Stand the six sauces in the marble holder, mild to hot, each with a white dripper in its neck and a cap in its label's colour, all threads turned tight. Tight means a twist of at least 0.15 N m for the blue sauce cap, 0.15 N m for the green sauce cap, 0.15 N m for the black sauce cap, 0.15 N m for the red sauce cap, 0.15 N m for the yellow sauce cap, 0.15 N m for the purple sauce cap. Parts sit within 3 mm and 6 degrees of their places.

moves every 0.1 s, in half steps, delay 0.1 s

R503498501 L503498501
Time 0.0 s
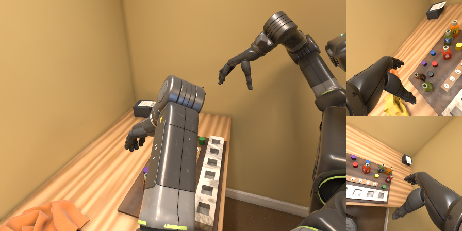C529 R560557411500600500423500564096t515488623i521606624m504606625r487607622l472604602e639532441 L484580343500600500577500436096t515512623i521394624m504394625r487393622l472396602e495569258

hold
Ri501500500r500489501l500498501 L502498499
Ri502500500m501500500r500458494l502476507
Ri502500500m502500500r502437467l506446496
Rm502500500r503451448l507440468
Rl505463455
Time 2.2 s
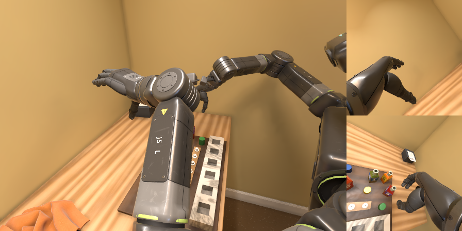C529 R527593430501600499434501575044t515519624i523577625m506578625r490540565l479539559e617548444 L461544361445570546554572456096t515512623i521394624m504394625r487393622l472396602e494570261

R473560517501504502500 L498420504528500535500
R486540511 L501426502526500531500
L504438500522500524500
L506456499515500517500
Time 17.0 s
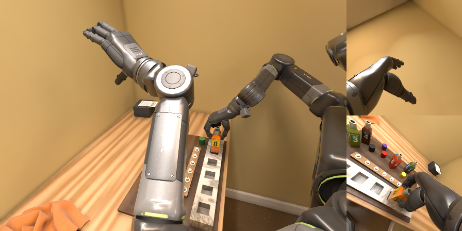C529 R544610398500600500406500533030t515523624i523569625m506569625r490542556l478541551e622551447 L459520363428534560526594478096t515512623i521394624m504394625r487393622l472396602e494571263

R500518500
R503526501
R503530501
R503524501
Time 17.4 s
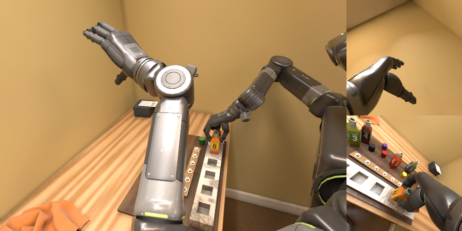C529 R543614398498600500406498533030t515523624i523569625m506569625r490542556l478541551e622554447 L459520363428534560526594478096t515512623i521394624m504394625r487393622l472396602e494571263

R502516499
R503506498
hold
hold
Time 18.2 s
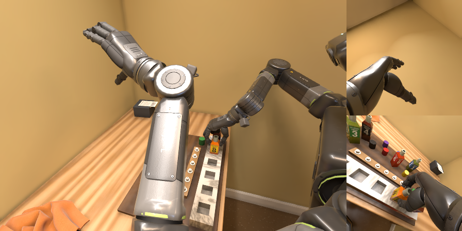C529 R543618398498600500406498533030t514523624i523569625m506569625r490542556l478541551e621556448 L459520363428534560526594478096t515512623i521394624m504394625r487393622l472396602e494571263

Ri500501500m500501500
Rt500499500i500502500m500502500
Rt500499500i500502500m500502500
Rt500498500i500503500m500503500
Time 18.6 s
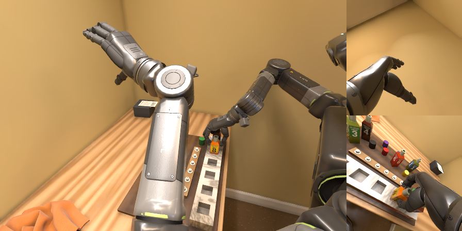C529 R544618398498600500406498533034t514521624i523570626m506570625r490542556l478541551e621556448 L459520363428534560526594478096t515512623i521394624m504394625r487393622l472396602e494571263

Rt500493500i500508500m500508500r500500503l500499503
Rt500494500r500499504
Rr501497504l501498506
Ri500501500r500499505
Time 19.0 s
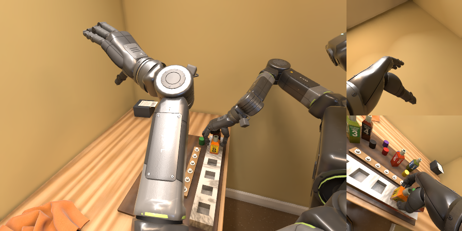C529 R544618398498600500406499533047t514516624i523578626m506578625r490542559l478541553e621556448 L459520363428534560526594478096t515512623i521394624m504394625r487393622l472396602e494571263

R503496501t501500500r500500504l500500503
R503494501r500501503l500500502
R502484499r500500502e503484498
R502466499r500500502l501500501
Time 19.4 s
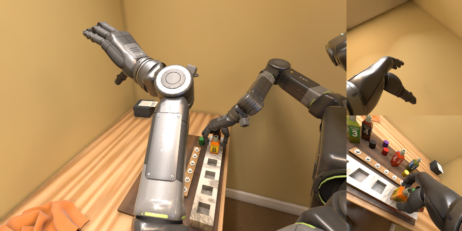C529 R544618398498600500406498533049t515515624i523579626m506579625r490540564l478539558e621556448 L459520363428534560526594478096t515512623i521394624m504394625r487393622l472396602e494571263

R497442499500498500500l501500501
R491420501500494500500
R466420497502482499500
R425440492502460499500
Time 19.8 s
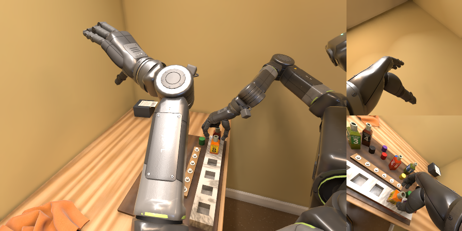C529 R543607398498600500405499532049t515515624i523579626m506579625r490540566l479539559e623550447 L459520363428534560526594478096t515512623i521394624m504394625r487393622l472396602e493571263

R390470487501444497500
R376496488499438498500
R379514489500438500500e413540473
R382524487498438501500
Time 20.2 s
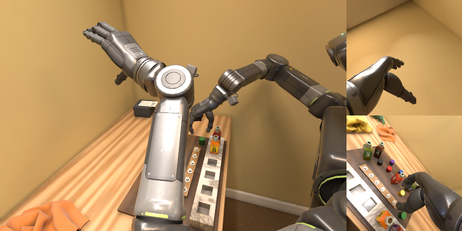C529 R523600396501600500400501497049t515515624i523579626m506579625r490540566l479539559e611551443 L459520363428534560527594478096t515512623i521394624m504394625r487393622l472396602e493571263

R402530489498448501500
R428532492499462503500
R458524497501478502500
R485512498501490502500
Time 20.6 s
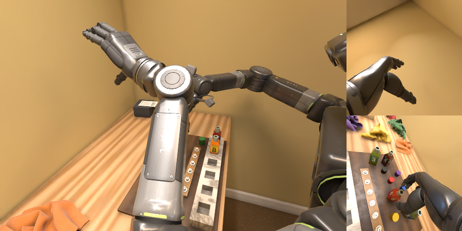C529 R501605394501600500408501461049t515515624i523579626m506579625r490540566l479539559e594562436 L459520363428534560527594478096t515512623i521394624m504394625r487393622l472396602e493571263

R500502500
hold
hold
R501516502
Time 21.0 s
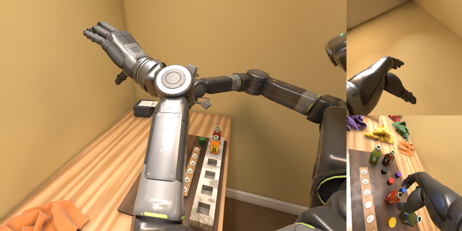C529 R499607394501600500410501457049t515515624i523579626m506579625r490540566l479539559e592564434 L459520363428534560526594478096t515512623i521394624m504394625r487393622l472396602e493571263

R501532502501498502500
R503544501
R503546501
R503540501e498518501
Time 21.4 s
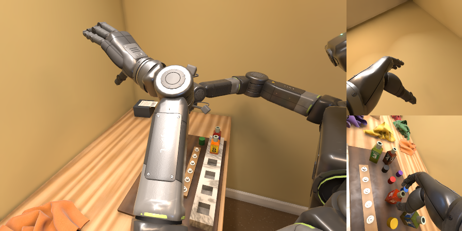C529 R499611394500600501410501456049t515515624i523579626m506579625r490540566l479539559e592567435 L459520363428534560526594478096t515512623i521394624m504394625r487393622l472396602e493571263

R503532501t500503500i500497500m501497500e498512501
R503518501t500505500i500495500m501495500
R503510501t500501500i500499500m500499500
Rt500507499i500497499m500497499r500500499
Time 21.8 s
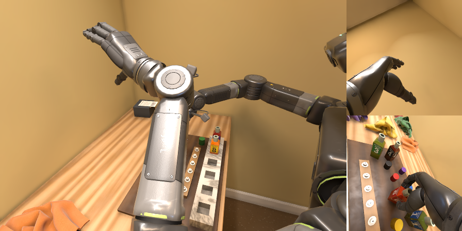C529 R499620394500600501410501456046t515516624i523577626m506577625r490540566l479539559e592570435 L459520363428534560526594478096t515512623i521394624m504394625r487393622l472396602e493571263

R504500500t500501500i500499500m500498500r500500501
Rt500505500i500496500m500497500r500500499
Rt501512498i500492499m500494499r500500497l500500498
Rt500499500i501500500m500500501r500500501l500500501
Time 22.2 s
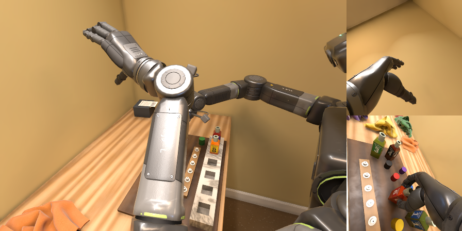C529 R499621394500600501410500456037t515521624i523574625m506574625r490540566l479539559e592570435 L459520363428534560526594478096t515512623i521394624m504394625r487393622l472396602e493571263

Ri500501500m500500501r500500501l500500501
Rt500507499i499496499m500497499r500500501l501500500
Rt501519496i499490498m499491497r500500497l500500497
Rt502526493i499487497m499489496l501500497
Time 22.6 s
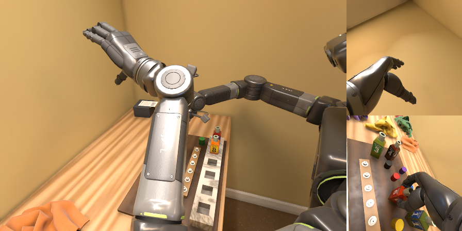C529 R499621394500600501410500456034t515522624i524572625m506572625r490540566l479539559e592570435 L459520363428534560526594478096t515512623i521394624m504394625r487393622l472396602e493571263

R508486498500504500500t502523493r500500497l501500497
R517466494500510500500t502524493i499487497m500489496r500500497l501501498
R541450487500522500500l500500498
R574442479500540500500r500500497l500500498
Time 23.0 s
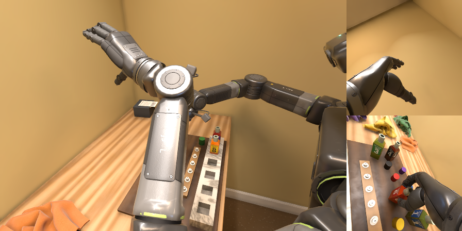C529 R500618393501600501409501459030t515525624i524570625m506571625r490540562l479540556e593568436 L459520363428534560526594478096t515512623i521394624m504394625r487393622l472396602e493571263

R597448472500554500500l500500498e556422520
R607458468500560500500r500501497l500501498e551426511
R609472467500562500500e539436502
R608484465499562498500e525446494
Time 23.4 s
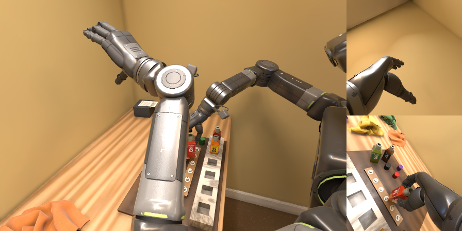C529 R515609389500600501401500487030t515525624i524570625m507571625r490540559l479540553e604554440 L460520363428534560526594478096t515512623i521394624m504394625r487393622l472396602e493571263

R590500471499552498500r500501498l500501499e506462487
R561512482500538500500
R534516491499520498500
R516510495501508497500t503524493m499489497r499502499l500501499
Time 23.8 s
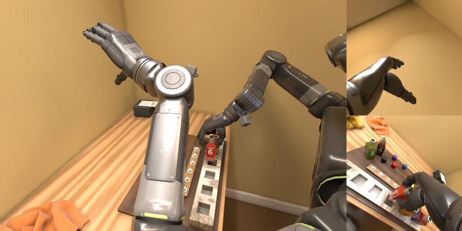C529 R536608382499600500404499529030t515525624i524570625m507571625r490542556l478541552e607546438 L459520363428534560526594478096t515512623i521394624m504394625r487393622l472396602e493571263

hold
hold
R503498501
R504498500500502500500
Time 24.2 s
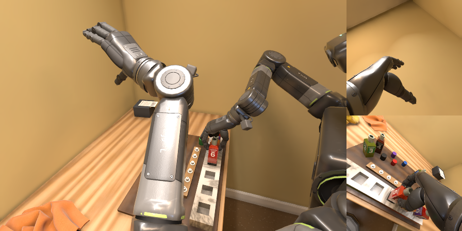C529 R538610382501600501405500532030t515525624i524570625m506570625r490543556l478542551e606546438 L459520363428534560526594478096t515512623i521394624m504394625r487393622l472396602e493571263

hold
hold
hold
R503502501500502500500
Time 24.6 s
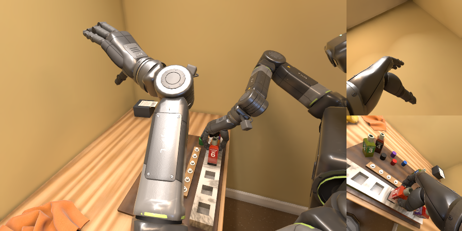C529 R538610382501600501406500533030t515525624i524570625m506570625r490543556l478542551e606546438 L459520363428534560526594478096t515512623i521394624m504394625r487393622l472396602e493571263

R504508502500504500500
R503516501500504500500
R503520501
R502526499
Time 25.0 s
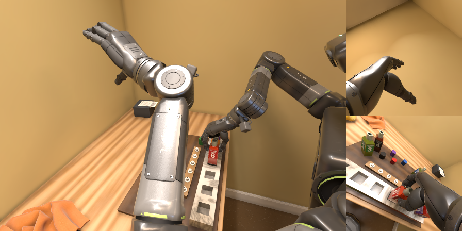C529 R538611382501600501406501535030t515525624i524570625m506570625r490543556l478542551e605547438 L459520363428534560526594478096t515512623i521394624m504394625r487393622l472396602e493571263

R504528500
R504524500
R503516501
R502508499
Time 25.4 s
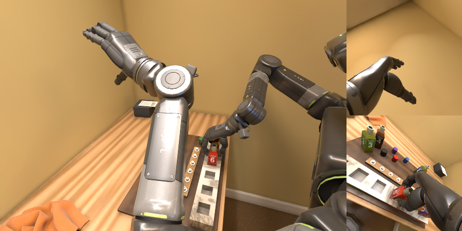C529 R538618382501600501406501535030t515525624i524570625m506570625r490543556l478542551e603550438 L459520363428534560526594478096t515512623i521394624m504394625r487393622l472396602e493571263

hold
hold
hold
R503500501t502512497i499493499m500495499
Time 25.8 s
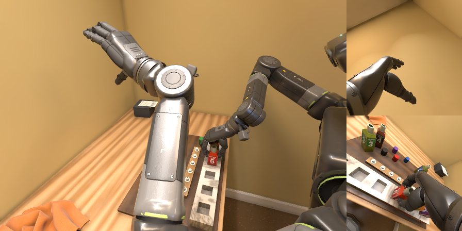C529 R538619382501600501406501535030t515525624i524570625m506570625r490543556l478542551e603551438 L459520363428534560526594478096t515512623i521394624m504394625r487393622l472396602e493571263

Rt501500500i500500501m500499500
Rt500499500i500501500m500501500
Rt500499500i500502500m500502500
Rt500499500i500502500m500502500
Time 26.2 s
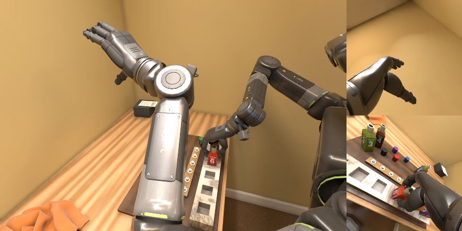C529 R538619382501600501406500535033t515523624i524571626m506571625r490543556l478542551e603551438 L459520363428534560526594478096t515512623i521394624m504394625r487393622l472396602e493571263

R503498501t500498500i500503500m500503500
Rt500492500i500507500m500506500r500498504l501498502
Rt500493500i500505500l500499502
Rr500498507l500499504
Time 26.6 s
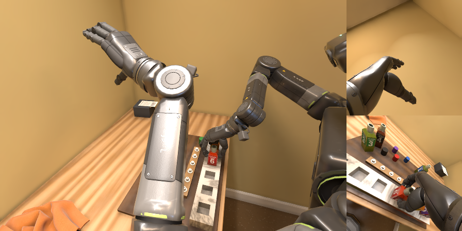C529 R538619382501600501406501535040t515520624i524575626m506575625r490543557l478542551e603551438 L459520363428534560526594478096t515512623i521394624m504394625r487393622l472396602e493571263

Rl500499503
Rr500500504l501498504
R503494501r500500502l501499503
R503484501r500500502l501499503
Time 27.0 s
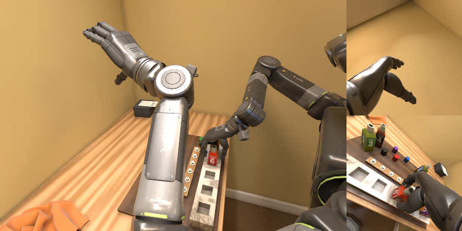C529 R538619382501600501406501535048t515515624i524578626m506579625r490541563l478540556e603551438 L459520363428534560526594478096t515512623i521394624m504394625r487393622l472396602e493571263

R502468499r500500502e507478496
R500442500l500500502e516466495
R499416503e523454491
R480418521500496500500
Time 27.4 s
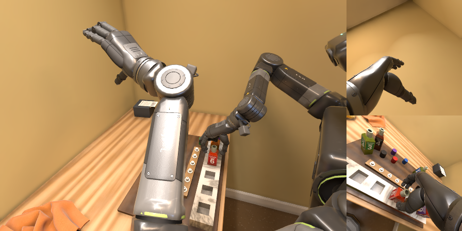C529 R538612382501600501406500535048t515515624i524578626m506579625r490541566l479539559e604547437 L459520363428534560526594478096t515512623i521394624m504394625r487393622l472396602e493571263

R447438551500488500500
R423466574499482498500
R413484585497480499500e501528513
R412496586498480501500
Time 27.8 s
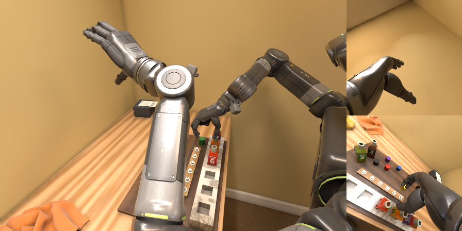C529 R528600391502600501404501528048t515515624i524578626m506579625r490541566l478539560e609545439 L459520363428534560526594478096t515512623i521394624m504394625r487393622l472396602e493571263

R412504586499482503500
R414512582501482502500
R414518582501482502500
R427528569499484503500e461544489
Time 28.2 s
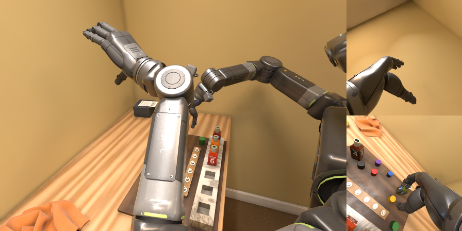C529 R509600409502600500401502515048t515515624i524578626m506579625r490541566l478539560e604553440 L459520363428534560526594478096t515512623i521394624m504394625r487393622l472396602e493571263

R450534549499488503500e470534490
R474528527
R492514510501498502500
hold
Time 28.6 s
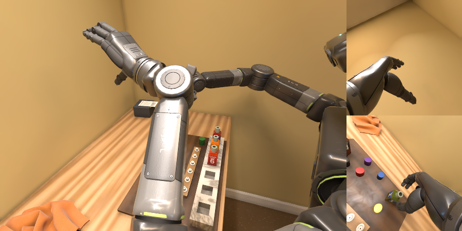C529 R497606420502600499400502506048t515515624i524578626m506579625r490541566l478539560e598560438 L459520363428534560526594478096t515512623i521394624m504394625r487393622l472396602e493571263

hold
hold
R500516500501498502500
R500534500
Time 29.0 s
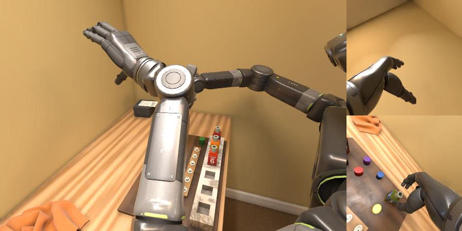C529 R497607420501600499400501506048t515515624i524578626m506579625r490541566l478539560e598560438 L459520363428534560526594478096t515512623i521394624m504394625r487393622l472396602e493571263

R503544501
R503544501
R503540501
R502530499t500503500i499497500m500497500
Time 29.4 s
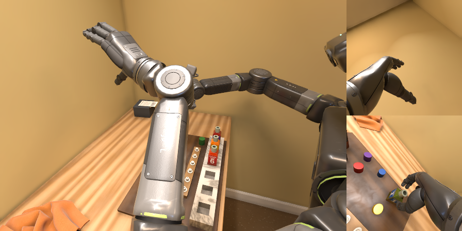C529 R497615420501600500400501505048t515515624i524578626m506579625r490541566l478539560e597565438 L459520363428534560526594478096t515512623i521394624m504394625r487393622l472396602e493571263

R503520501i499498500m500499500
R503510501t501511499i499494499m500495499r500500498l501500498
R503502501t500503500i500498500m500497500r500499500l501500500
Rt500508499i500495499m500495499r500500499l500500499
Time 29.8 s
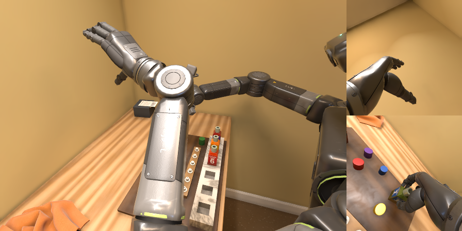C529 R496621420500600500400500505041t515519624i523575625m506576625r490541566l479539559e597568439 L459520363428534560526594478096t515512623i521394624m504394625r487393622l472396602e493571263

Rt499498500i501500500m500500501r500500501l500500501
hold
Rt500496501i500502501
Rt500498501
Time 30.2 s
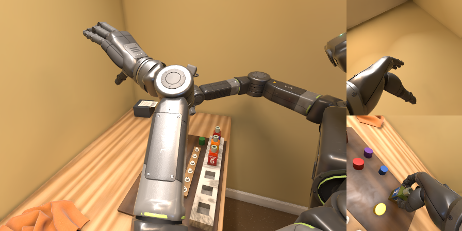C529 R497621420500600500400500505037t515521624i524573625m506574626r490540566l479539559e597568439 L459520363428534560526594478096t515512623i521394624m504394625r487393622l472396602e493571263

Rt500503500i500497500m500496499
Rt500506500i500494500m500494500
Rt500506500i500494500
Rt500500499i500497500m500499500
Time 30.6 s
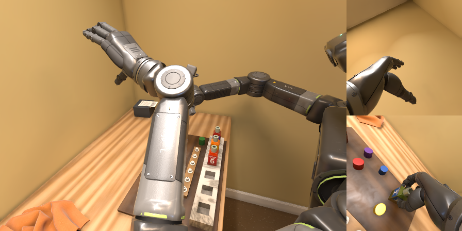C529 R496621420500600500400500505034t515522624i524571626m506571625r490540566l479539560e597568439 L459520363428534560526594478096t515512623i521394624m504394625r487393622l472396602e493571263

Rt501510498i499495499m500496498r500500499l500500499
Rt502520495i499491497m500491496r500500497l500500497
R505492497t502527492i498488496m500488495l501500497
R507468484r500500497e500476496
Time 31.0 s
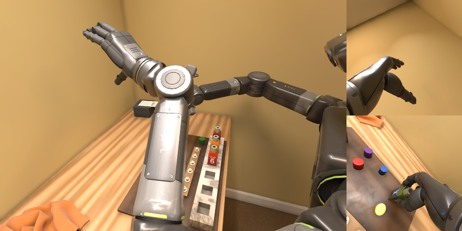C529 R496621420500600500400500505031t515523624i524569626m506569625r490540565l478539558e597568439 L459520363428534560526594478096t515512623i521394624m504394625r487393622l472396602e493571263

R512442465501504502500i499487497m499488496r500500497l501501497
R520430429503508501500
R531436397502510499500r500500497l500500498
R535446376500510500500r500501497l500500498
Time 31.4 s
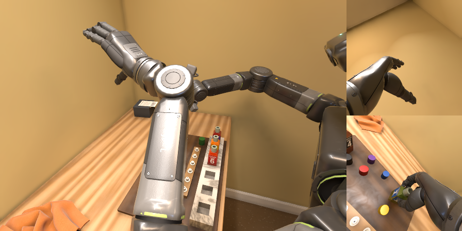C529 R499612413500600501400500508030t515524624i524569625m506569625r490540561l479540555e597560438 L459520363428534560526594478096t515512623i521394624m504394625r487393622l472396602e494571263

R536460373500512500500e476448463
R537470372499512498500r500501497l500501498e468450454
R537474372499512498500e463456447
R538480370497512499500e459462440
